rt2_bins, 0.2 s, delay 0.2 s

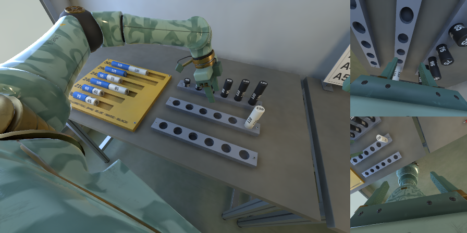R 399 -100 354, 0 0 -100, 0 -100 0, 110. L 545 180 99, 11 -41 -91, 97 26 0, 56. Base. Head 38 52. Camera 143 46 472, 49 38 -79, 61 -79 0

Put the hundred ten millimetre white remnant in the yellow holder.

0 128 128 128 128 128 128 0 129 96 125 106 123 128 125 128 128 128 128 128
